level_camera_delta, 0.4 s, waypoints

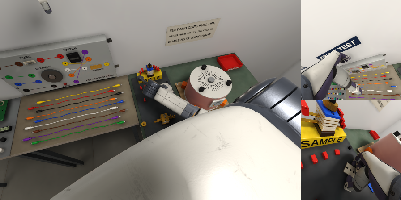R 70 736 449, 0 100 0, 70 0 72, 22, tips 16 21 107, 17 71 107, 7 45 63, -10 43 56, -22 41 51. L -292 202 429, 0 100 0, 56 0 -83, 96, tips 15 12 123, 21 -106 124, 4 -106 125, -13 -107 122, -28 -104 102. Base. Head -34 60. Camera 1524, 0 87 50, 100 0 0

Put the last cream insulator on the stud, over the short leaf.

R500493500500472500504t500498500i500505500m500498508r500498506l500498505 L500500500 B500500500 E499499
